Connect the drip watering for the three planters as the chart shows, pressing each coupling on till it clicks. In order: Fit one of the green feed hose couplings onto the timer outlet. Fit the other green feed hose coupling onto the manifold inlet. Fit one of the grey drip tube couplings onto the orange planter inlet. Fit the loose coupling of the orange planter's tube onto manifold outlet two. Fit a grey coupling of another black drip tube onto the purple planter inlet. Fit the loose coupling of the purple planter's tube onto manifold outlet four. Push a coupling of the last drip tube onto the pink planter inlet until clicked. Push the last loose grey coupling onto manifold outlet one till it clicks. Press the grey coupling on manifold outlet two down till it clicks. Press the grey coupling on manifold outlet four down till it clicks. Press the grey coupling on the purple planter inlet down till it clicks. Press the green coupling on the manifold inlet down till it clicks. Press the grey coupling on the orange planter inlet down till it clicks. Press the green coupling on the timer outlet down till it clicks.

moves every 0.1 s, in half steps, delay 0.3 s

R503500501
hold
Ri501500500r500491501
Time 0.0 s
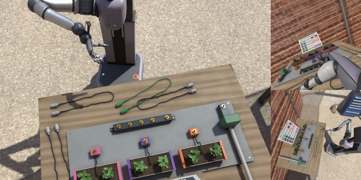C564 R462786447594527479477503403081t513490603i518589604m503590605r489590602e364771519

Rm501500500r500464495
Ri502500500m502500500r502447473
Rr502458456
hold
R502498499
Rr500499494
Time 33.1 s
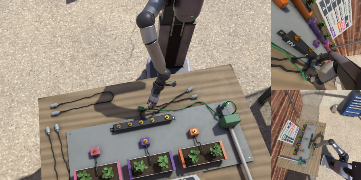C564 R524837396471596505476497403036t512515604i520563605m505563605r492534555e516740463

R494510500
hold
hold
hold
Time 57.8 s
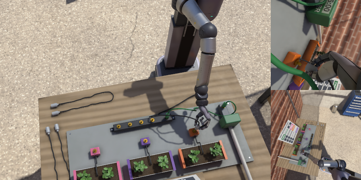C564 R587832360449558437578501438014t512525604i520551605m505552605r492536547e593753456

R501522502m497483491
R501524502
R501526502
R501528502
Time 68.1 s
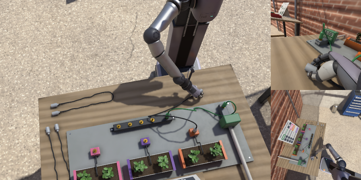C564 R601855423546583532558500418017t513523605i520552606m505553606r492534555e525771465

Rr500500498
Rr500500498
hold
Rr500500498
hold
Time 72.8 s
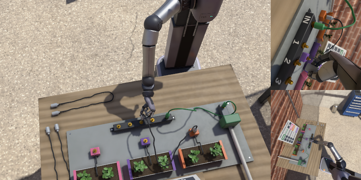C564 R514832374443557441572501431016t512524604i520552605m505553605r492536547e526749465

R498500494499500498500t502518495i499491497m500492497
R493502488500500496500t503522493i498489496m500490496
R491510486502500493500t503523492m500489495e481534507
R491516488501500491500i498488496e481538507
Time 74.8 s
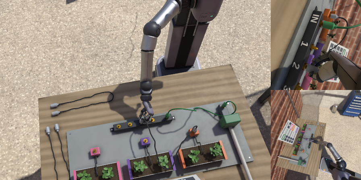C564 R513841372446559440572497431014t509525604i520550605m505553605r492536547e525761464

R501496502
R503492501t511531486i498486494
R503492501
hold
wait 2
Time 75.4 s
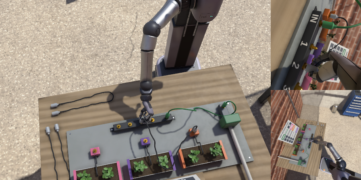C564 R513840372446560441572497431014t511525604i520550605m506553605r492536547e524760465

R504498500
R504500500t505525491i497489496m499489495
Rt502509498i499496499m500496499
Rt500499500i500501500m500501500
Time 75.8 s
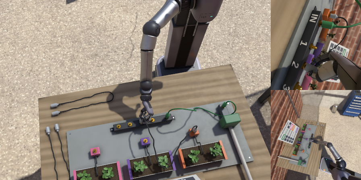C564 R513840372446560441572497431015t513524605i521550605m506552605r492536547e524759465

R503500501t500498500i501502500m500502500
Rt501498500i500503500m500504500
Rt501497500i500505500m500505500
Rt501492499i500511500m500510500r500499504
Rt500493499i499510500m500507500
Rt500497500r500500505
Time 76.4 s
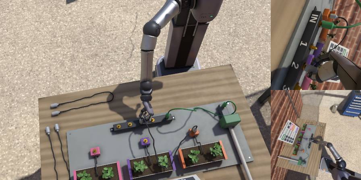C564 R513840372446560441572497431021t512520605i521552605m506554605r492536547e525759465

Rr500499505
Rt500501500
Rr500499503
hold
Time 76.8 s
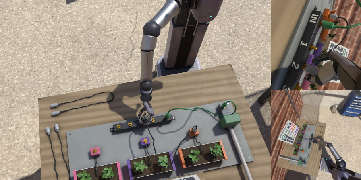C564 R513840372446560441572497431037t513514604i520563605m506563605r492535551e525759465

hold
R513478518500502500500
R522460535499506498500
R524442551498518494500
R518436558499532492500
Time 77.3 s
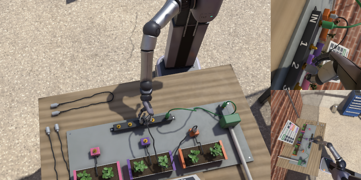C564 R513840372446560441572497431036t513515604i520564605m506563605r492534555e524759465

R505436558498544488500
R493442554498552488500
R482446549498554488500
R477450547497556486500
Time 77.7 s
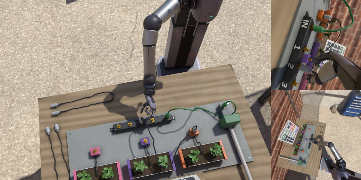C564 R516833379443562446566494425036t513515604i520564605m506563605r492534555e525749466

R472452545497556486500e534442506
R471454543497556486500e533448507
R467454543497556486500
R466456539497554486500
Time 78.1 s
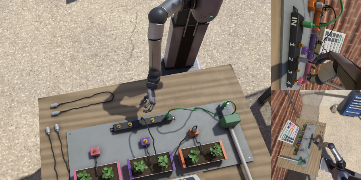C564 R514825386435565462542489410036t513515604i520564605m506563605r492534555e531737466

R464458539497554486500
R459458539497554486500
R458460537497556486500
R456462536497556486500
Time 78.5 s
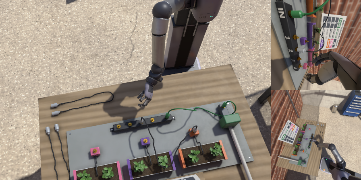C564 R508818393431570480514486402036t513515604i520564605m506563605r492534555e535729468

R453462535496556484500
R453464535496554484500e514480510
R451466536496554484500e504486511
R450468536497554486500
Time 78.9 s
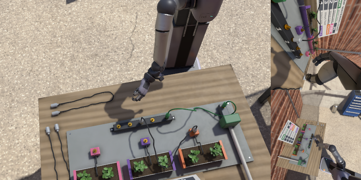C564 R502813399434575498485484402036t513515604i520564605m506563605r492534555e540724469

R448470537497554486500
R447470535497554486500
R444472534496554484500
R443476535496554484500
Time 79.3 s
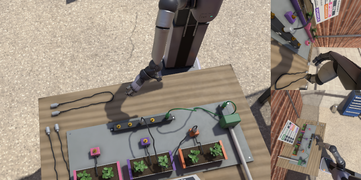C564 R494808405442580514457484411036t513515604i520564605m506563605r492534555e542722470

R443478535496554484500
R443482535497554486500
R441484535497554486500
R440488533497554486500
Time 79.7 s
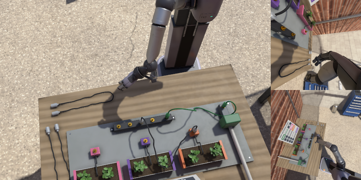C564 R486805410454585527433487427036t513515604i520564605m506563605r492534555e538722472

R438496534497554486500
R440504533497554486500
R447520529497554486500
R457532523497552486500
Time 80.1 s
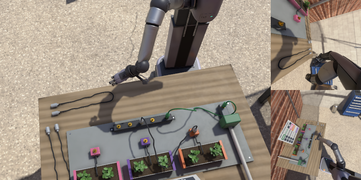C564 R477803415470588536415492448036t513515604i520564605m506563605r492534555e532725473

R472530517498538490500
R486520509
hold
hold
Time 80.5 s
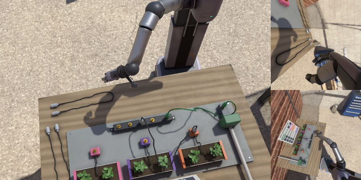C564 R470806419487590541403498474036t513515604i520564605m506563605r492534555e527733471

hold
hold
hold
B500495501
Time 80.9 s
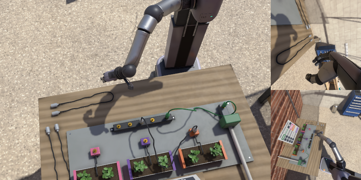C564 R469808420492590542402500480036t513515604i520564605m506563605r492534555e526737470

B501487504
B503476506
B504466509
B505457511
B505450513
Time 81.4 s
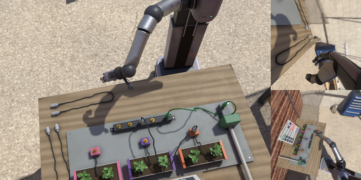C564 R468807419491590542402500480036t513515604i520564605m506563605r492534555e524737469

B506443514
B507437516
B508432518
B508429519
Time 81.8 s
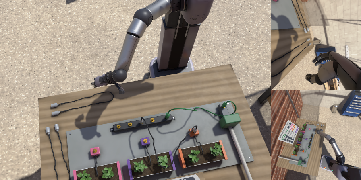C564 R455808411490590541403500477036t513515604i520564605m506563605r492534555e510737463

B508427519
B508427519
B509428519
B508431518
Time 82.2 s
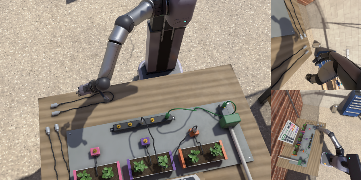C564 R435808398488590541404500472036t513515604i520564605m506563605r492534555e487737453

B508434517
B507439516
B506445515
B505453512
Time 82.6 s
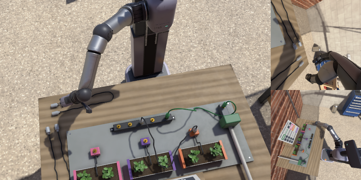C564 R414808382486590540406500467036t513515604i520564605m506563605r492534555e464737440

B504462510
B503471508
B502480506
B501490503
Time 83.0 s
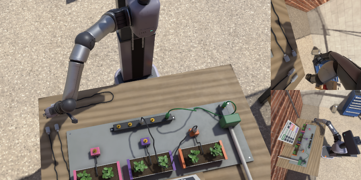C564 R396808368484590540407500463036t513515604i520564605m506563605r492534555e443737427

hold
hold
hold
hold
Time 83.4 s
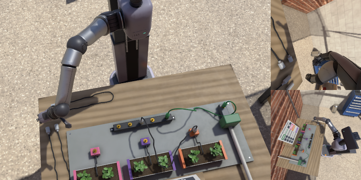C564 R392808363484590539408500461036t513515604i520564605m506563605r492534555e439737424

hold
hold
hold
R501516504
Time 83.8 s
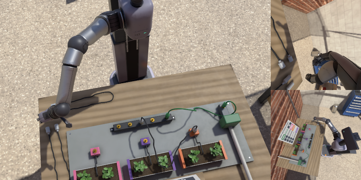C564 R393808364483590539408500461036t513515604i520564605m506563605r492534555e439737424

R499540503500502500500
R495570504
R495592504500504500500
R495608504
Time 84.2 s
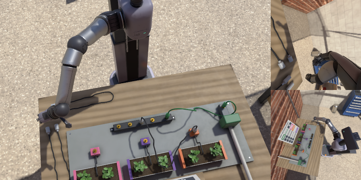C564 R393808364483590539408500461036t513515604i520564605m506563605r492534555e439737424

R495618504498504501500
R495618504
R496614506497504499500
R496598506
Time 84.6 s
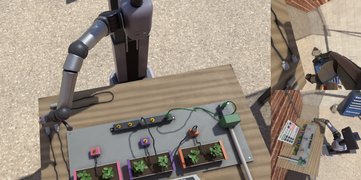C564 R392820364484590540407500463036t513515604i520564605m506563605r492534555e439745421

R498582505
R500554504500502500500
hold
hold
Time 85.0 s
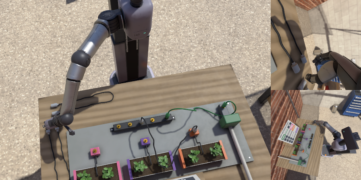C564 R391838364485591540406500465036t513515604i520564605m506563605r492534555e439758418

hold
hold
R501498502
hold
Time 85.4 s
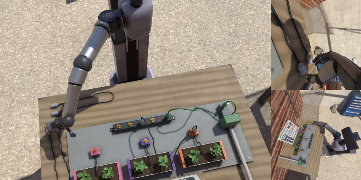C564 R391844364485591540406500465036t513515604i520564605m506563605r492534555e440765418

hold
R501516502
R501536504500502500500
R501554504501504502500
R500558504
R501548504
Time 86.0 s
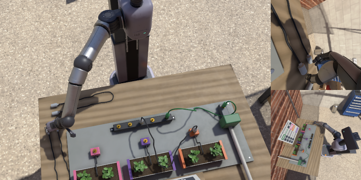C564 R390845364485591540406500465036t513515604i520564605m506563605r492534555e440766418

R500532506500502500500
R502516506
hold
hold
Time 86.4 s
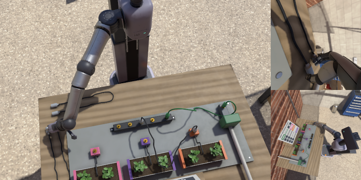C564 R390853365485590541406500467036t513515604i520564605m506563605r492534555e442777418

R501500502t500504500i500496500m499496500
Rt500505500i500495500m499495500
R501498502i500495500m500495500
Rt500504500i500495500m500495500
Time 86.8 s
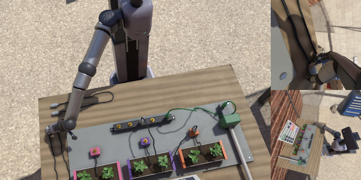C564 R390855365486590541405500468036t513515604i520564605m506563605r492534555e443780419

Rt499504500i500495500m500495500
Rt499504500i500495500m500495500
Rt500504500i500495500m500495500
Rt500502500i500495500m500499500
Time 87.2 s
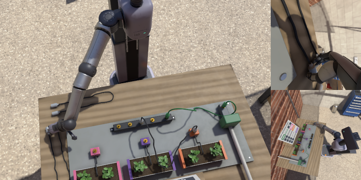C564 R390856365486590541405500468024t513520604i520558605m505556605r492534555e443781419

Rt500499500i500494500
Rt500506499i499498499m500497499
Rt501514496i499495498m500493497r500500498
Rt502522493i499493497m500490496
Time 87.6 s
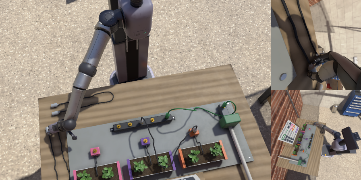C564 R390855365486590541405500468019t512522605i520553606m505553606r492534555e443781419

Ri499491497r500500497
Rt503521493m499490496
Rr500500498
Rr500500498
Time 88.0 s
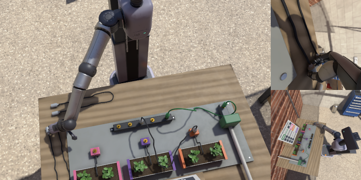C564 R390855365486590541405500468016t512523604i520552605m506552605r492534554e443781419

Rr500500498
hold
Ri498490497r500500498
R503494501
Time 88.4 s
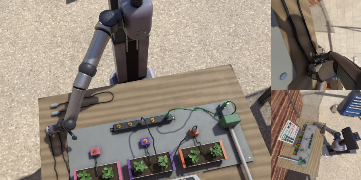C564 R390855365486590541405500468016t512524604i520552605m505552605r492534551e443781419

R506472500497496497500
R513444499493492492500r500501498e479384491
R532418499485486482500e469336497
R551408500479482472500e465324515
R572410498474476465500e462338529
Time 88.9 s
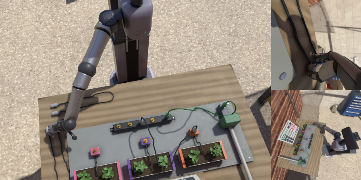C564 R391854365486591540406500467016t513524604i520552606m505552605r492534549e443780419

R588420496472474461500t502520493r500501500e461362545
R600430492472472461500
R607440489472472461500
R613450487472472461500
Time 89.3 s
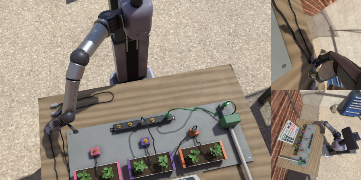C564 R398842363495596529410508457016t513524604i520552606m505552605r492535547e438755419

R615456486472474461500
R617464486472474461500
R618468483471474462500
R618474483471472462500e481482524
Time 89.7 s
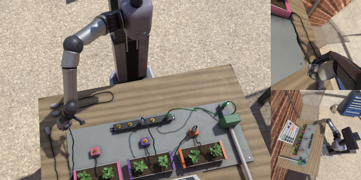C564 R414833361511598515420518443016t513524604i520552606m505552605r492536547e433739426

R620478482471472462500
R618482483471472462500
R620484482471472462500
R620488482471472462500t500520494i498489496
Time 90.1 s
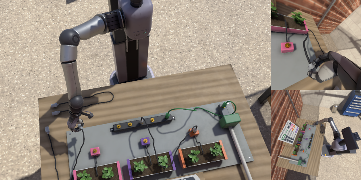C564 R432829358529596504433523430016t514524604i520552606m505552605r492536547e430734431

R620490482472472461500
R620496484472472459500
R620498482472472459500
R620500482470474460500e530524465
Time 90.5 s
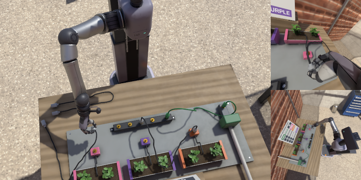C564 R450826354547588495448523417016t514524604i519552606m505551605r492536547e428734433

R620502482471474462500e539528457
R621506482471474462500t499520493m500492497
R621510482471472462500
R621516482471472462500
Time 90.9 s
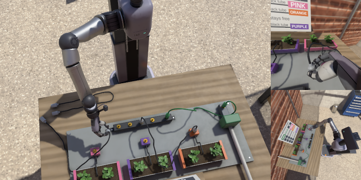C564 R468826351565576491465519408016t514524605i519552606m505551605r492536547e428739430

R615520482471472462500
R606526485474476465500
R590530489478478470500
R562524496485486478500
